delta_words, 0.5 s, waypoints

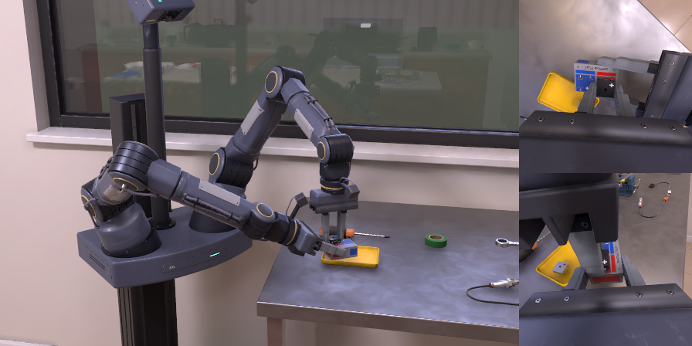R 183 652 1440, 86 42 27, 30 0 -95, 49. L 178 627 1451, 0 100 -1, -95 0 -30, 28. Camera 744, 0 30 95, 100 1 0

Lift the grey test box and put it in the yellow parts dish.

R up 10 away 1 tipright 1 close 10 L left 1 down 13 away 1 tipaway 0 close 28
